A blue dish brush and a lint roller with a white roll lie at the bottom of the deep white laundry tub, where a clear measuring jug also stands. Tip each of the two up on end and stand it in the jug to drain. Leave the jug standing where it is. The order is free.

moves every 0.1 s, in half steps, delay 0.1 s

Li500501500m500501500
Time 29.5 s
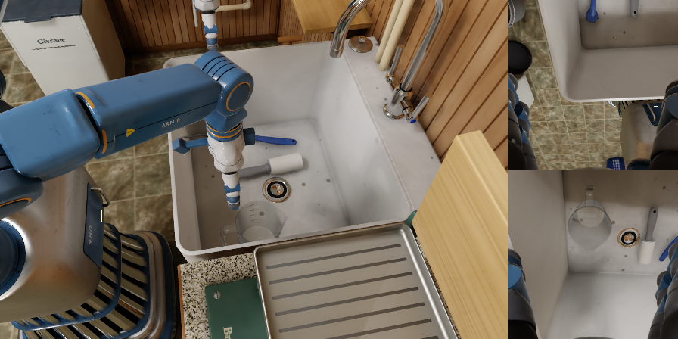C558 R490652348500600500483500599115t500428616i515570617m485570617e434577297 L477636435500600500517500401115t500572616i515429617m485429617e402572416

R496498496 L502502499500504500500t500495500i500506500m500506500
R487498491501500497500 L504508500497512499500t500488500i500512500m500512500
R474496479501500493500 L515522499493526499500t500488500i500511500m500511500
R461492466501500488500 L528540497489542501500t500490499i500511499m500511499
R450492454502500490500 L540560495487556502500t500490499i500511499m500511499
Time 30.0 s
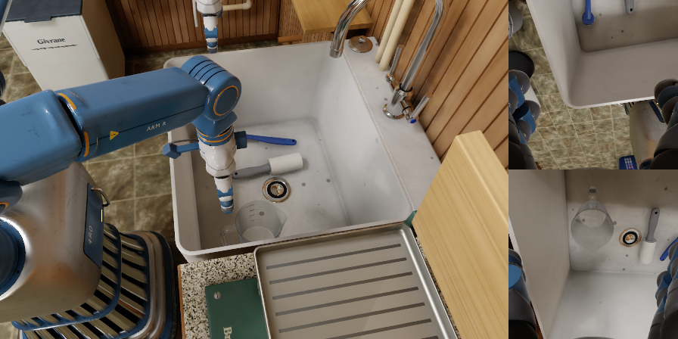C558 R486651344504600500483500599115t500428616i515570617m485570617e431574295 L479640434500600496502496400098t500561616i515441618m485441618e404574417

R445492445503500492500 L548576494485566501500t500489500i500511500m500511500
R444494438501500493500 L549588491486570503500t500488500i500512500m500512500
R444496434 L546594490488572504500t500488500i500512500m500512500
R445496431 L542594490491572504500t500488500i500512500m500512500
R447498430 L539596489493572504500t500488500i500512500m500512500
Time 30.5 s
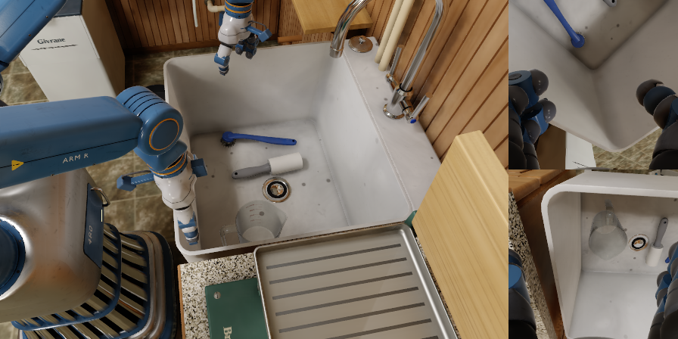C558 R471650328510599502483500599115t500428616i515570617m485570617e414564282 L492663432490599487443483420067t500546616i515457617m485457617e421594421

R451498438 L534596487495574503500t500498500i500502500m500502500
R457498446 L531596487497574504500t500492498i500507499m500507499
R468498458 L528594484499574503500t500496500i500504500m500504500
R478498471 L525594483500574500500t500494499i500504499m500504499
R487498484 L523592479499572498500t500489497i500509498m500509498
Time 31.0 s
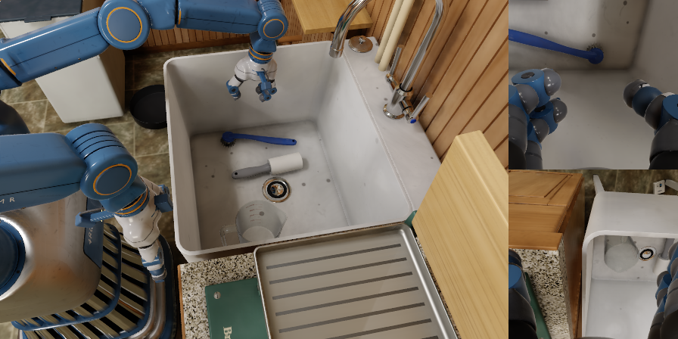C558 R460650313510599502483500599115t500428616i515570617m485570617e398560274 L501689429479598494405478476047t500536616i515466617m485466617e437622415

L520590472498572496500t500498500i500502500m500502500
L515588468499574494500t500494499i500506499m500506499
L511584463498574492500t500504502i500498501m500498501
L504578455496572491500
L499574449495572489500
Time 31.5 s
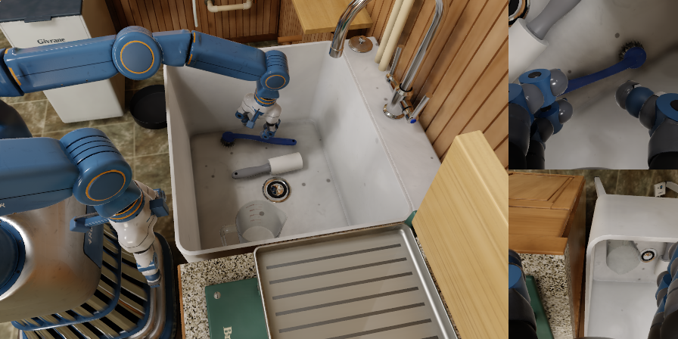C558 R459650312510599501483500599115t500428616i515570617m485570617e396560273 L505713420483598506411483543038t500531615i515470617m485470617e441636408

L491566446492572488500
L482558446488572490500t500501500e491486522
L477548454488566490500
L474538462487558493500m500499500
L478526473491544496500
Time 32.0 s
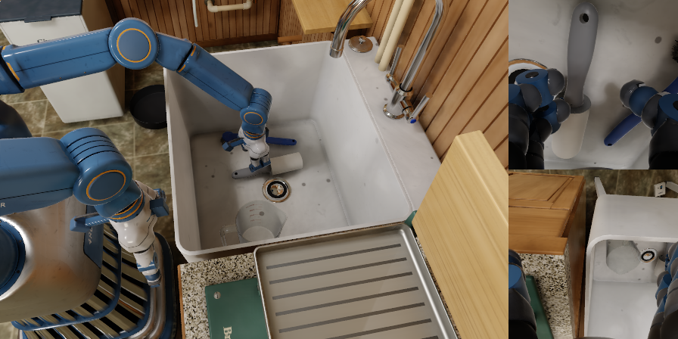C558 R459650312510600501483500599115t500428616i515570617m485570617e396560273 L501730406496600503456495590043t500534616i515468617m485468617e440633411

L484516486494528496500
L491508491495516498500
hold
hold
hold
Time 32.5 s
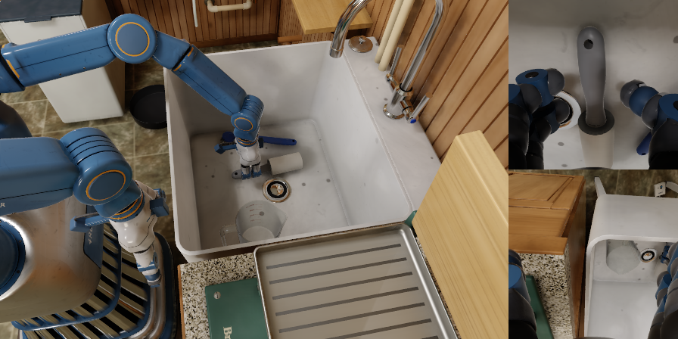C558 R459650312510599501483500599115t500428616i515570617m485570617e396560273 L498733403498600499474500597044t500534616i515468617m485467617e438632415

hold
L501506502
L503512501
L504520498500498500500
L504524498
L502528499
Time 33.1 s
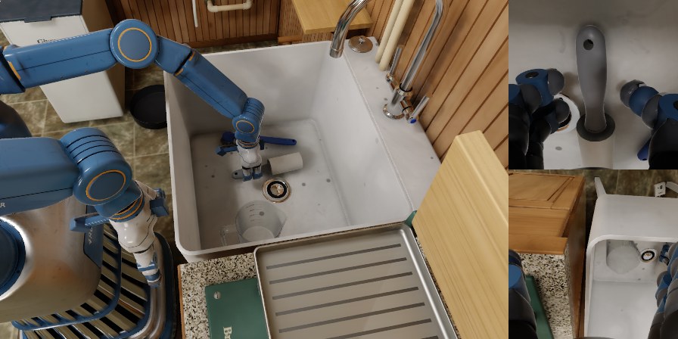C558 R459650312510599501483500599115t500428616i515570617m485570617e396560273 L499737403498600499473500596044t500534616i515468617m485467617e439635414

L501530502
L500526500
L500520500
L500516500
L500510500
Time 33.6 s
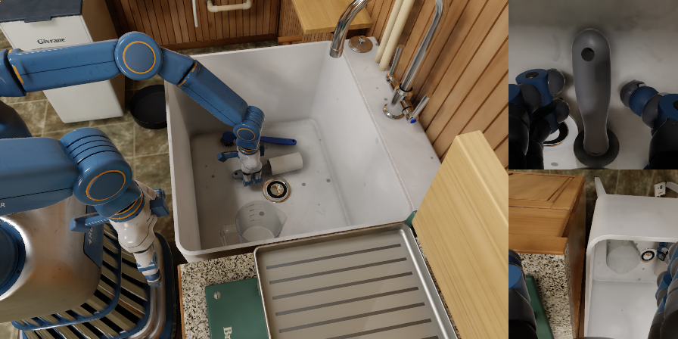C558 R459650312510599501483500599115t500428616i515570617m485570617e396560273 L499744403498600499473500596044t500534616i515468617m485467617e439641412

hold
hold
Lt500497500i500502500m500502500
Lt500495500i500505500m500505500
Lt500495500
Lt500495500i500505500m500505500
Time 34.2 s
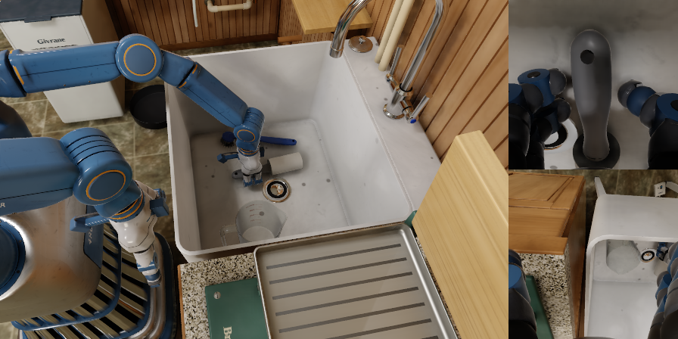C558 R459650312510599501483500599115t500428616i515570617m485570617e396560273 L499745403498600499473500596038t500531616i515470617m485470617e439643412

Lt500495500i500505500m500505500
Lt500495500i500505500m500505500
Lt500495500i500505500m500505500
Lt500495500i500505500m500505500
Lt500500499i500500499m500505500
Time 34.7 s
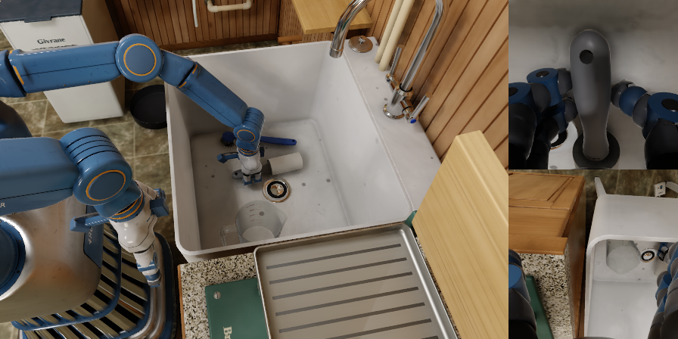C558 R459650312510599501483500599115t500428616i515570617m485570617e396560273 L499745403498600499473500596027t500525616i515476618m485476617e439643412

Lt500496498i500503499m500502499
Lt500489495i500508497m500507497
Lt500483491i500513494m500511494
Lt500482490i500515493m500513493
hold
Lt500484491m500513493
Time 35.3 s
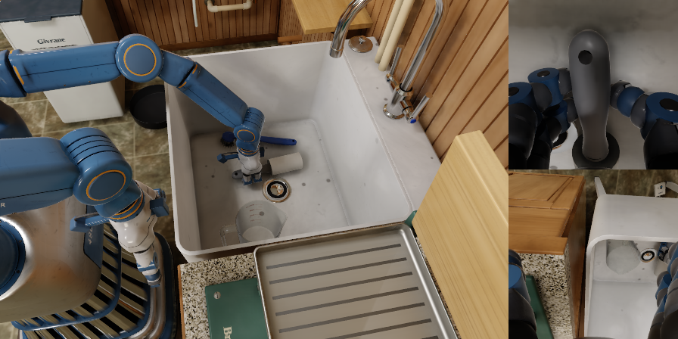C558 R459650312510599501483500599115t500428616i515570617m485570617e396560273 L499745403498600499473500596023t500523615i515477617m485478617e439643412

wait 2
L500494500500498500500
L501486497
L503468492497494504500
L504452485492490506500
L505436475485482510500
